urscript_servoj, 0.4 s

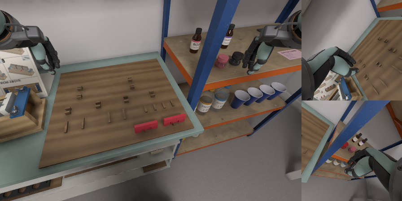R joints 129 92 -97 126 111 -90 98, 463 -261 252, 0 0 -100, 98 -17 0, 13, tips 13 26 104, 18 52 105, 3 52 105. L joints 88 87 -48 126 115 -111 106, 463 261 251, 0 0 -100, -99 -17 0, 13, tips 13 -27 104, 17 -52 106, 4 -52 106. Torso joints 211. Base. Head 0 40. Camera 162 1 469, 65 0 -76, 0 -100 0
servoj([2.2506, 1.6139, -1.6859, 2.2068, 1.9353, -1.5709, 1.7162]) # right
rq_move(213) # right
set_thumb([0.013, 0.026, 0.104]) # right
set_index([0.018, 0.052, 0.105]) # right
set_middle([0.003, 0.052, 0.105]) # right
servoj([1.5436, 1.5226, -0.8371, 2.1966, 2.0136, -1.9292, 1.8462]) # left
rq_move(213) # left
set_thumb([0.013, -0.027, 0.104]) # left
set_index([0.017, -0.052, 0.106]) # left
set_middle([0.004, -0.052, 0.106]) # left
set_torso([0.211])
set_base([0.000, 0.000, 0.0000])
set_head([0.0000, 0.6991])

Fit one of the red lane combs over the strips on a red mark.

servoj([2.2501, 1.6140, -1.6859, 2.2062, 1.9351, -1.5703, 1.7154]) # right
rq_move(212) # right
set_middle([0.003, 0.052, 0.106]) # right
servoj([1.6171, 1.3193, -1.0072, 2.3114, 1.9400, -2.0349, 2.2150]) # left
rq_move(169) # left
set_thumb([0.013, -0.019, 0.105]) # left
set_index([0.017, -0.059, 0.106]) # left
set_middle([0.004, -0.059, 0.106]) # left
set_head([-0.0015, 0.6986])
